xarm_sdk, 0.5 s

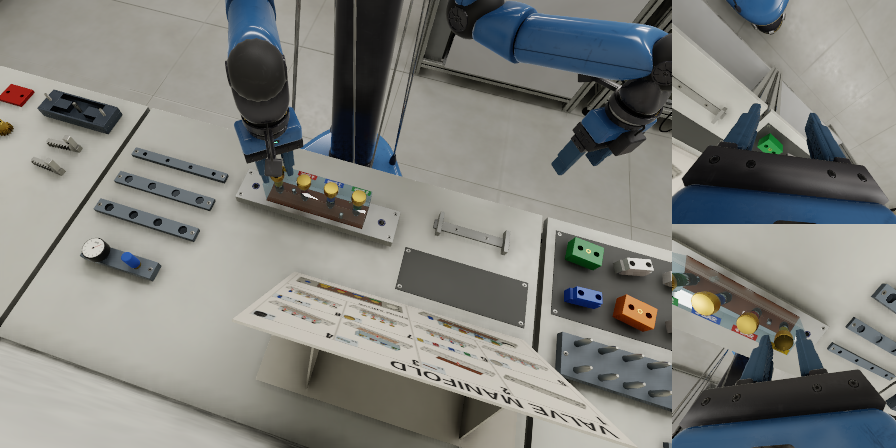R 436 -23 951, 0 0 -100, 63 -77 0, 34. L 248 494 966, 0 0 -100, -57 82 0, 64. Base. Camera 783 180 1534, -43 -11 -90, -30 95 3
right.set_servo_cartesian([436.4, -23.4, 951.2, -179.9, -0.2, 39.3])
right.set_gripper_position(309)
left.set_servo_cartesian([248.4, 493.6, 966.5, -180.0, 0.0, -145.0])
left.set_gripper_position(577)
base.move(0.0, 0.0, 0.0)

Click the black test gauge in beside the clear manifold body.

right.set_servo_cartesian([477.8, -71.0, 962.3, -179.9, -0.3, 48.4])
right.set_gripper_position(490)
base.move(0.1, -0.2, 0.0)
